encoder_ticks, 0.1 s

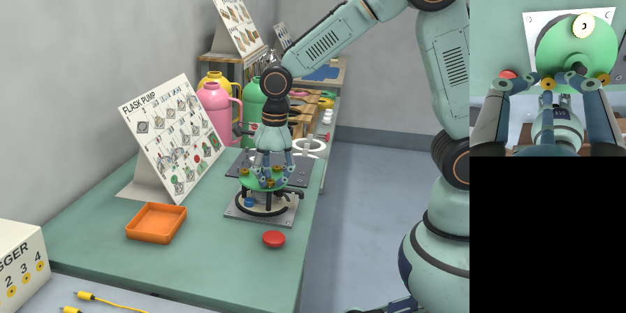R joints -6 6 116 -1 47 129, 387 38 108, 1 0 -100, -54 -84 -1, 28, tips 0 -23 147, 19 10 146, -20 11 147. Torso joints 189. Base. Camera 222 915 568, 26 -87 -41, -96 -29 1
1984,2114,3365,2031,2586,3517,28,0,-23,147,19,10,146,-20,11,147,189,0,0,2048

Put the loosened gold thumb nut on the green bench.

1982,2118,3366,2026,2582,3836,8,0,-18,147,16,9,147,-15,8,147,189,0,0,2048
